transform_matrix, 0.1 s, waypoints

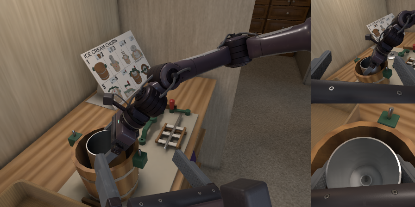R 631 41 163, 62 35 -70, 49 -87 0, 103. L 409 211 382, 73 -68 -7, -66 -66 -36, 110. Camera 316 388 615, 32 -76 -56, -93 -37 -2
right matrix: 0.612 0.494 0.618 0.631 0.349 -0.869 0.350 0.041 0.710 0.001 -0.704 0.163; gripper: 0.103
left matrix: -0.197 -0.656 0.728 0.409 -0.308 -0.664 -0.682 0.211 0.931 -0.358 -0.071 0.382; gripper: 0.110

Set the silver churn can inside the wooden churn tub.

right matrix: 0.618 0.494 0.612 0.632 0.350 -0.869 0.348 0.041 0.704 -0.001 -0.710 0.162; gripper: 0.110
left matrix: -0.198 -0.656 0.728 0.409 -0.308 -0.664 -0.682 0.211 0.930 -0.360 -0.071 0.382
